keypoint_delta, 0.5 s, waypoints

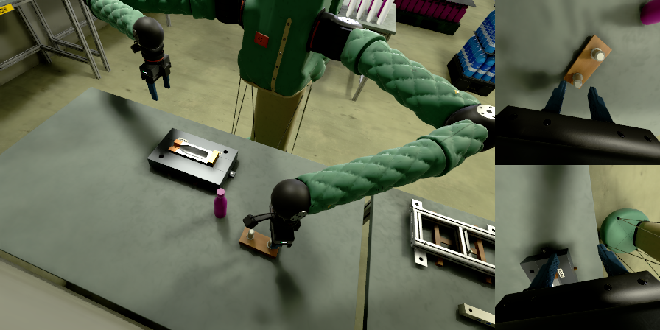R -266 594 782, 0 100 -1, 35 0 94, 71. L 137 666 267, 0 100 0, 0 0 100, 40. Base. Camera 763, 7 79 61, 100 -9 0

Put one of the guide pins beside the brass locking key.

R500500500500500500500500500 L501542501 B500500500
